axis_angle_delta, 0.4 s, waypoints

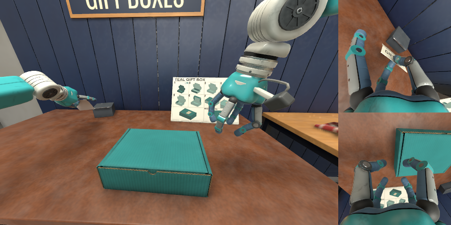R 424 -143 195, 16 14 -98, 71 67 21, 49, tips 0 -32 123, 32 0 123, 0 31 123, -32 0 123. L 713 459 173, 85 24 -47, 45 14 88, 0, tips 0 5 123, 76 0 122, 0 -4 121, -75 0 122. Base. Head 0 22. Camera 169 0 331, 93 0 -37, 0 -100 0

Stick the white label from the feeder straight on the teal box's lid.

right position: 0.2 0.0 0.0; rotation: -0.18 0.03 0.98 3.6; gripper: 2.9; thumb: 0.0 0.6 -0.1; index: -1.0 0.0 -0.3; middle: 0.0 -1.0 -0.3; ring: 1.0 0.0 -0.3
left position: -1.1 -1.5 0.3; rotation: 0.25 -0.65 -0.71 1.0; thumb: 0.0 -1.3 -0.8; index: 0.0 0.0 0.0; middle: 0.0 1.6 -1.1; ring: 0.0 0.0 0.0
